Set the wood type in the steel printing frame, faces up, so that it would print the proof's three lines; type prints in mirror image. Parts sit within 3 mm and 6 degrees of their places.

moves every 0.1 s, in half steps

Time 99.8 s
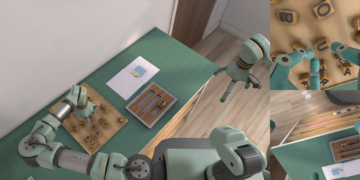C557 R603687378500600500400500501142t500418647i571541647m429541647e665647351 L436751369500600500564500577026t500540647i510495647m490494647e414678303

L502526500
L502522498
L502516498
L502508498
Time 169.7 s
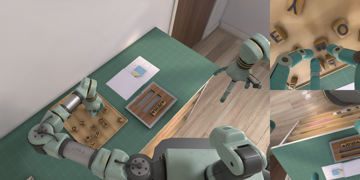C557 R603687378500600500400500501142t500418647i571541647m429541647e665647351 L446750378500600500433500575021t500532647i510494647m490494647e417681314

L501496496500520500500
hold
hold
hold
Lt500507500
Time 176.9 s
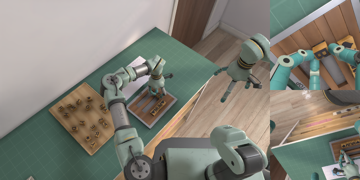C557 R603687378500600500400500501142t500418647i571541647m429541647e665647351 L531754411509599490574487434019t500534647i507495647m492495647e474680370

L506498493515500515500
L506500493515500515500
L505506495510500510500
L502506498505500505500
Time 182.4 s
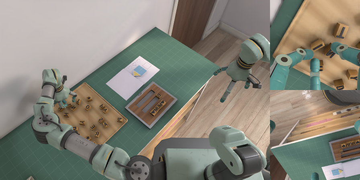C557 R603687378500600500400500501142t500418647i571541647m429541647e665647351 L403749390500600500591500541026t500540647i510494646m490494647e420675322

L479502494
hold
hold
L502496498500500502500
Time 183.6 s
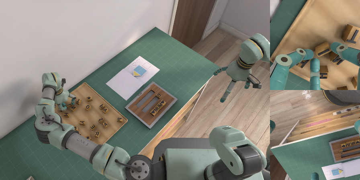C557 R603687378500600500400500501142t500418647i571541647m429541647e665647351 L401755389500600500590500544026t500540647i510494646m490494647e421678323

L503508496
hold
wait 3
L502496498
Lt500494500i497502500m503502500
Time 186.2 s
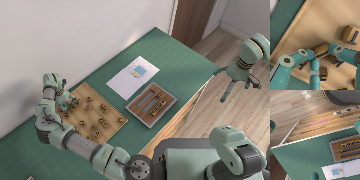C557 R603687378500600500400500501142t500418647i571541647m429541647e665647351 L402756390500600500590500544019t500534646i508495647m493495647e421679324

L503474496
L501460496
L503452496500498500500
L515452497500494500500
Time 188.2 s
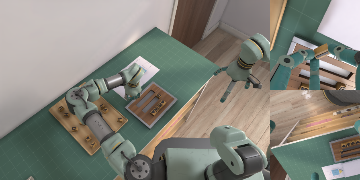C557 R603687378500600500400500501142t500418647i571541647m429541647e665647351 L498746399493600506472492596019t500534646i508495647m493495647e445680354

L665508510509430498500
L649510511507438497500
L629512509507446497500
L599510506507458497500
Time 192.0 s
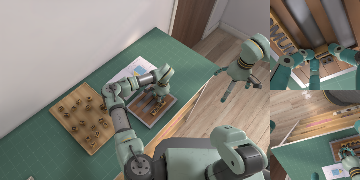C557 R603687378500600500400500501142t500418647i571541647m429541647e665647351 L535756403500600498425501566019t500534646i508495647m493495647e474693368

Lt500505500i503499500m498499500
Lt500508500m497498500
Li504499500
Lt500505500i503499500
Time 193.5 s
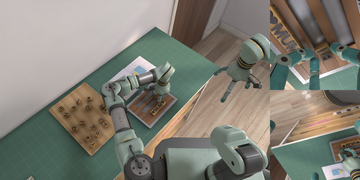C557 R603687378500600500400500501142t500418647i571541647m429541647e665647351 L535752403500600498425501566024t500539646i510494646m491494647e474692369

L488456491500504500500t500501500
L474460480500510500500m499500500
L445472462500520500500
L420482444500530500500
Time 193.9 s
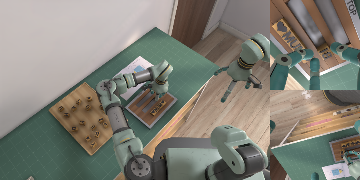C557 R604687378500600500400500501142t500418647i571541647m429541647e665647351 L530746399500600498430501571026t500539646i510494646m490494647e469687368

L389492426500540500500
L371496412500548500500
L357498403500552500500
L355498400500554500500
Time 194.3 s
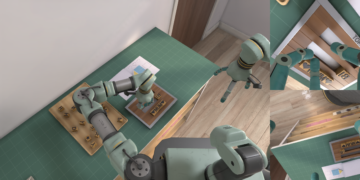C557 R603687378500600500400500501142t500418647i571541647m429541647e665647351 L508746384499600499452500588026t500539646i510494646m490494647e448685356

L353496400500556500500
L355496400500556500500
L355498402498556500500
L357502403498554500500
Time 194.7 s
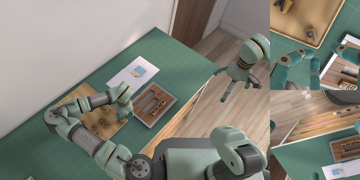C557 R603687378500600500400500501142t500418647i571541647m429541647e665647351 L483746367500600500484500599026t500539646i510494646m490494647e426681333

L359504403500554500500
L365508404500552500500
L377508413500548500500
L393510425500542502500
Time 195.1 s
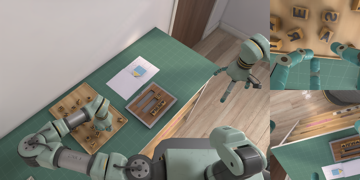C557 R603687378500600500400500501142t500418647i571541647m429541647e665647351 L460747351500600500514500599026t500539646i510494646m490494647e414678303

L418510444500532502500
L441510459500524502500
L465508474500514500500
L482504486500508500500
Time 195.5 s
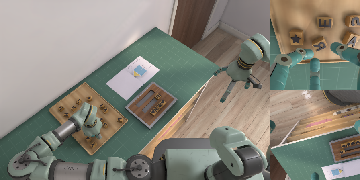C557 R603687378500600500400500501142t500418647i571541647m429541647e665647351 L449749345500600500528500596026t500539646i510494646m490494647e412676288

L493500492
hold
hold
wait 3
L504498499
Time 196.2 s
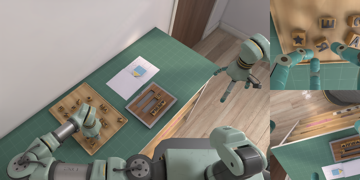C557 R603687378500600500400500501142t500418647i571541647m429541647e665647351 L449750344500600500528500596026t500539646i510494646m490494647e412676286

L506498499
hold
hold
hold
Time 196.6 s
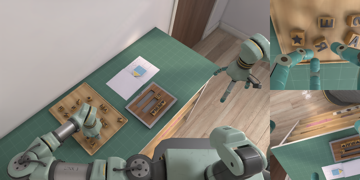C557 R603687378500600500400500501142t500418647i571541647m429541647e665647351 L449750344500600500528500596026t500539646i510494646m490494647e412676287

L501506496502504500500
L499518496502506500500
L499528496
L501528496
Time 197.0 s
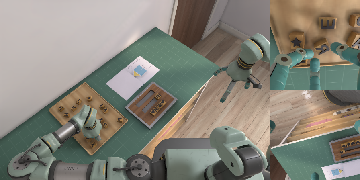C557 R603687378500600500400500501142t500418647i571541647m429541647e665647351 L449753344500600500531500595026t500539646i510494646m490494647e412676287

L502522498
L502516498
hold
hold
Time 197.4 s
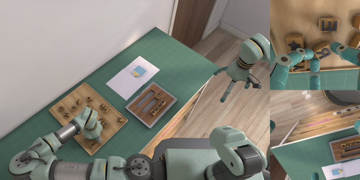C557 R603687378500600500400500501142t500418647i571541647m429541647e665647351 L449756344500600500531500595026t500539646i510494646m490494647e412677288

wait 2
Lt500495500i497502500m503502500
hold
Lt500495500
Lt500495500i497502500m502502499
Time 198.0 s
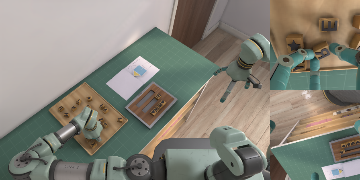C557 R603687378500600500400500501142t500418647i571541647m429541647e665647351 L449756344500600500531500595021t500536647i508495647m492495647e412677288

Lt500493499i496502499m503503498
Lt500492499
Lt500491498i496503498m503504497
Lt500491498i496505497m503505497
Lt500490498i496506497m504506497
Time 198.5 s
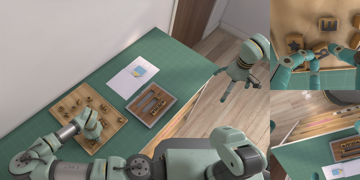C557 R603687378500600500400500501142t500418647i571541647m429541647e665647351 L449756344500600500531500595019t500534647i507494647m492495647e412677288

hold
hold
L500488498
L500476498
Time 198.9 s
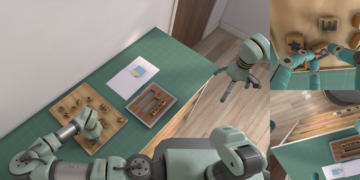C557 R603687378500600500400500501142t500418647i571541647m429541647e665647351 L449756344500600500531500595019t500534647i507494647m492495647e412677288

L502462498
L504454499
L513452507500496500500
L528456514500490500500
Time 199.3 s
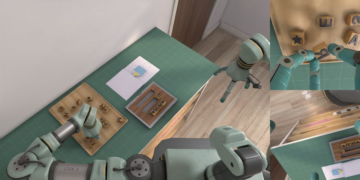C557 R603687378500600500400500501142t500418647i571541647m429541647e665647351 L450748345500600501530499596019t500534647i507494647m492495647e412676286

L553468531502480502500
L580480547502470502500
L606490567504460503500e525512644
L626496580504452503500
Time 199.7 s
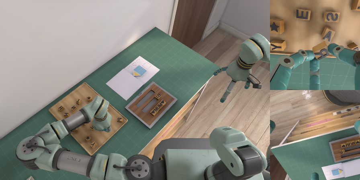C557 R603687378500600500400500501142t500418647i571541647m429541647e665647351 L463746354499600502512499599019t500534647i507494647m492495647e413677301

L637496586505448503500
L643496587505446503500
L643496587506444501500
L643496587508444502500
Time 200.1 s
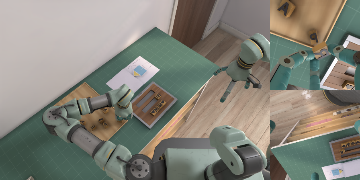C557 R603687378500600500400500501142t500418647i571541647m429541647e665647351 L487745370496600503479496598019t500534647i507494647m492495647e425680332

L643500587508444502500
L643502587508444502500
L641504587508446500500
L636506584508448500500
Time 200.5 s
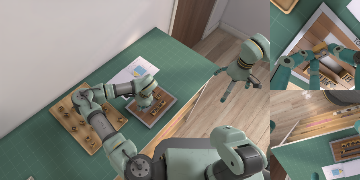C557 R603687378500600500400500501142t500418647i571541647m429541647e665647351 L512746386493600506449491586019t500534647i507494647m492495647e447685355

L621508574508454500500
L605512563508460500500
L580510547506468499500
L558510535506476499500
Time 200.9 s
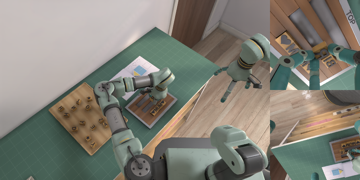C557 R603687378500600500400500501142t500418647i571541647m429541647e665647351 L529748397491599507430489571019t500534647i507494647m492495647e467688367

L534506521504486499500
L518504510
L505502503
hold
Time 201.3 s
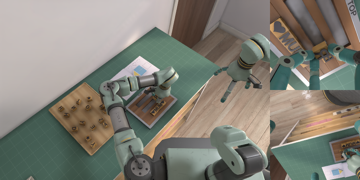C557 R603687378500600500400500501142t500418647i571541647m429541647e665647351 L533750399491599508427488568019t500534647i507494647m492495647e472690368

L498498498500498500500
L498498498
hold
hold
L498508500501500504500
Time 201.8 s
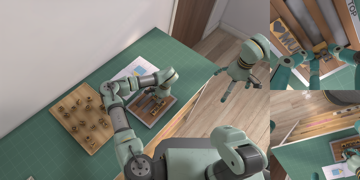C557 R603687378500600500400500501142t500418647i571541647m429541647e665647351 L533750399491599508427488567019t500534647i507494647m492495647e472690368

L498518500503500507500
L498524500501500506500
L500520498
L501512496500500502500
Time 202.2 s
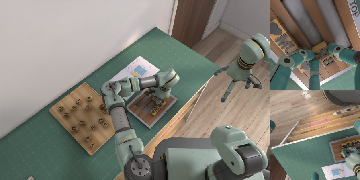C557 R603687378500600500400500501142t500418647i571541647m429541647e665647351 L532753399488599509427485567019t500534647i507494647m492495647e474691369

L501504496500500500500
L498500500493500492500
L496498501487500483500
L493502503485500483500
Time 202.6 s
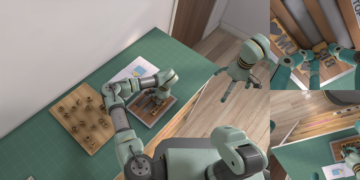C557 R603687378500600500400500501142t500418647i571541647m429541647e665647351 L533754399491599505427490567019t500534647i507495647m492495647e473692368

L495506503490500488500
L500506502495500495500
L504502503
L504500499
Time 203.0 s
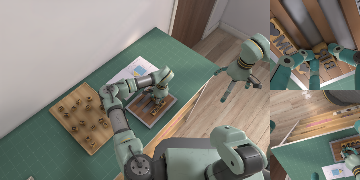C557 R603687378500600500400500501142t500418647i571541647m429541647e665647351 L532755400497600501426497568019t500534647i507495647m492495647e472694367

hold
L501498496
hold
hold
Lt500507500i503498500m496499500
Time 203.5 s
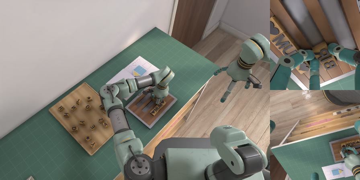C557 R603687378500600500400500501142t500418647i571541647m429541647e665647351 L533756400496600501426497568019t500534647i507495647m493495647e472694367

Lm496500500
Lt500507500m496500500
Lt500505500m497500500
Lt500500499i501500500m500499500
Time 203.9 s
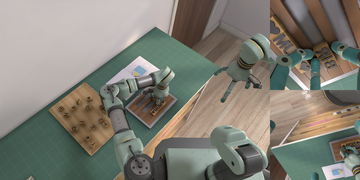C557 R603687378500600500400500501142t500418647i571541647m429541647e665647351 L533756400496600501426497568029t500542647i510493647m488495647e472695367

Li500501500
Lt500497500
Lt500498500m501500500
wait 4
L496498497
hold
L496498497
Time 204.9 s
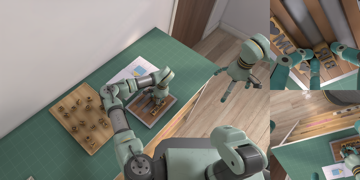C557 R603687378500600500400500501142t500418647i571541647m429541647e665647351 L533756400496600501426497568026t500539647i510494647m490494647e472695367

hold
hold
hold
L498488498
L498476498
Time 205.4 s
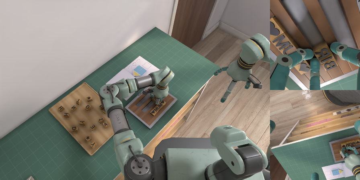C557 R603687378500600500400500501142t500418647i571541647m429541647e665647351 L533755400496600501426497568026t500539647i510494647m490494647e472694367

L498462498
L498456498
L486456497500494500500
L470460498500486500500
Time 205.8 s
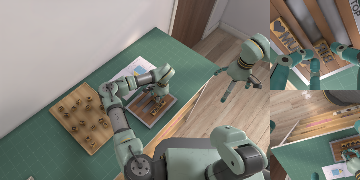C557 R603687378500600500400500501142t500418647i571541647m429541647e665647351 L532749400496600501426497567026t500539647i510494647m490494647e471690368

L439472499500470500500
L408482501500454500500
L375492502500438500500
L351496501502426500500
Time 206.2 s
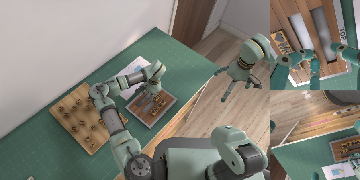C557 R603687378500600500400500501142t500418647i571541647m429541647e665647351 L519745400496600500412497548026t500539647i510494647m490494647e461689363

L336498501502420500500
L333496500502418500500
L334496502502418498500
L334498502502418498500
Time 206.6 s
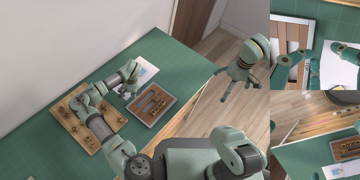C557 R603687378500600500400500501142t500418647i571541647m429541647e665647351 L490745401497600499400497501026t500539647i510494647m490494647e443690351

L334498502502418500500
L334498502500418500500
L334498502502416500500
L334500502502416498500
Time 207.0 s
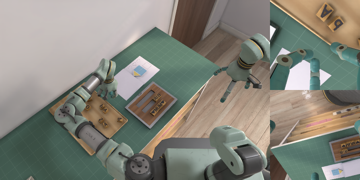C557 R603687378500600500400500501142t500418647i571541647m429541647e665647351 L461746401498600499412498453026t500539647i510494647m490494647e431689338

L338504501502418500500
L345506500502422498500
L361508500502430500500
L378510499502440500500
